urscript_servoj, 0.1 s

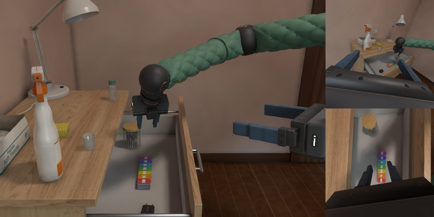R joints 73 44 -84 94 -127 101 125, 851 -329 198, 13 -47 -87, -97 -24 -2, 42. L joints 27 65 -35 141 19 -29 -133, 640 178 424, 77 -63 -10, -64 -77 -4, 110. Torso joints 592. Camera 801 693 637, 0 -94 -35, -100 0 0
servoj([1.2750, 0.7651, -1.4667, 1.6399, -2.2170, 1.7635, 2.1901]) # right
rq_move(158) # right
servoj([0.4662, 1.1278, -0.6163, 2.4588, 0.3390, -0.5103, -2.3211]) # left
rq_move(0) # left
set_torso([0.592])

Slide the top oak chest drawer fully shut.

servoj([1.2932, 0.8478, -1.4919, 1.8057, -2.2712, 1.7174, 2.0578]) # right
rq_move(206) # right
servoj([0.4663, 1.1280, -0.6161, 2.4591, 0.3390, -0.5113, -2.3207]) # left
